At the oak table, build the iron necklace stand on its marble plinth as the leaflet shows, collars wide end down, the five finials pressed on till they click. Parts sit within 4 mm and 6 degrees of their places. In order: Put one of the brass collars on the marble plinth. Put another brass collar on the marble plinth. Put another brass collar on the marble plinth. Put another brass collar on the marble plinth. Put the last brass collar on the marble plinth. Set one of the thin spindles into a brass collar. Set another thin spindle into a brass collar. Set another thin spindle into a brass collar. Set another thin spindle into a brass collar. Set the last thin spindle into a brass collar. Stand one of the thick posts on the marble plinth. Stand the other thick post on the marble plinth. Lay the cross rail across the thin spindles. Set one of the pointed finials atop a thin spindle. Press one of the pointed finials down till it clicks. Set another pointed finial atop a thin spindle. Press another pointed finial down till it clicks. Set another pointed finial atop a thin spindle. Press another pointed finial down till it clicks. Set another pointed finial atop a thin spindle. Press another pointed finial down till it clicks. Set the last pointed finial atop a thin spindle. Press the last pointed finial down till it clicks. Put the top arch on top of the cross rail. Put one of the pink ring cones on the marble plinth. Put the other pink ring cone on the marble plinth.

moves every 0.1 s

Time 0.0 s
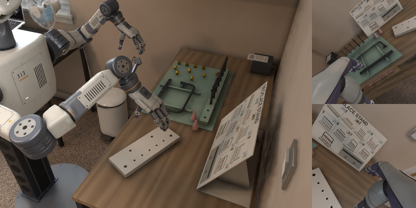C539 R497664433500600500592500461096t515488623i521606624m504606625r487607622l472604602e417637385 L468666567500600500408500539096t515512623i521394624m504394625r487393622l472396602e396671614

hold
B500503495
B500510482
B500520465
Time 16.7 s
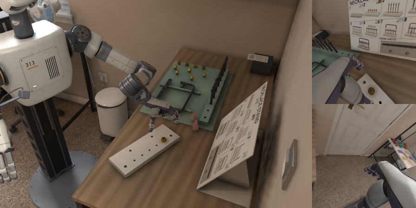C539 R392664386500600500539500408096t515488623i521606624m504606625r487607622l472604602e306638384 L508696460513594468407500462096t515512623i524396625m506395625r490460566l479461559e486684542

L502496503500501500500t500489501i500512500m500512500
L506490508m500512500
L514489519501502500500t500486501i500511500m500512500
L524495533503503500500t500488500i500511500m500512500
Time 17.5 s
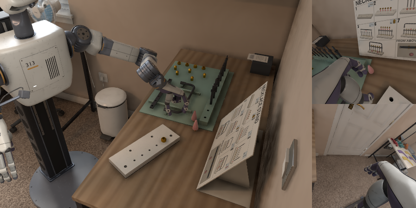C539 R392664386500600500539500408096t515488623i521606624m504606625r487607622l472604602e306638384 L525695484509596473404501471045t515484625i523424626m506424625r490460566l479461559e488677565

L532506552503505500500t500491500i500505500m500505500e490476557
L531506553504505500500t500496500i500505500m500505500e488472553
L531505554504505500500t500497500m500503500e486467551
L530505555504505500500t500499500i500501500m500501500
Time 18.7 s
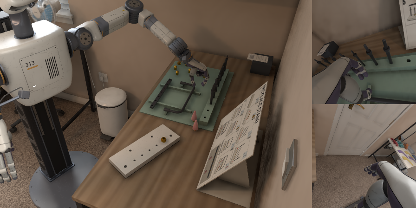C539 R392664386500600500539500408096t515488623i521606624m504606625r487607622l472604602e306638384 L556702547503599486400502493029t515475624i523432625m506431625r491460566l478461560e472631606

L520505559504505500500
L519505558504506501500e493487503
L518506559504506501500
L517506558504505500500
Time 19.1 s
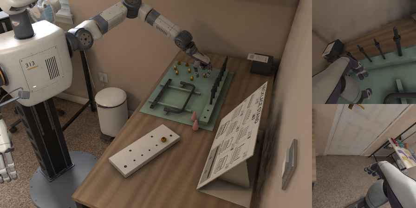C539 R392664386500600500539500408096t515488623i521606624m504606625r487607622l472604602e306638384 L563704570501600491400501500029t515475624i523432625m506431625r491460566l478461560e469625608

L516506559504505500500
L515506560504505500500
L514506560504506500500
L512506560504506500500
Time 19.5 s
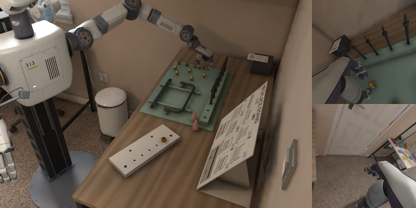C539 R392664386500600500539500408096t515488623i521606624m504606625r487607622l472604602e306638384 L569706593501600495400501507029t515475624i523432625m506431625r491460566l478461560e469627609

L511506558504506501500
L509507554504505501500
L507510542503504500500
L504513526
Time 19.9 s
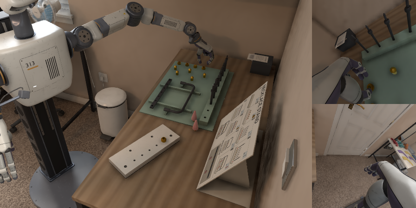C539 R392664386500600500539500408096t515488623i521606624m504606625r487607622l472604602e306638384 L572710612500600499401500513029t515475624i523432625m506431625r491460566l478461560e471636608

L502513512
hold
L500503501501500500500
hold
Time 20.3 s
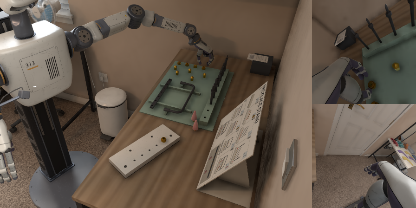C539 R392664386500600500539500408096t515488623i521606624m504606625r487607622l472604602e306638384 L572712614500600500401500513029t515475624i523432625m506431625r491460566l478461560e472639607

hold
L500507499
L500514498
L500519498
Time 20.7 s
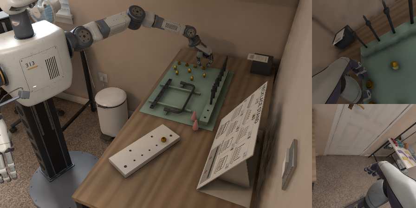C539 R392664386500600500539500408096t515488623i521606624m504606625r487607622l472604602e306638384 L572716613500600500401500514029t515475624i523432625m506431625r491460566l478461560e473640606

L501517500
L500511501
hold
L499501500
L500501500t500496500i500504500m500504500
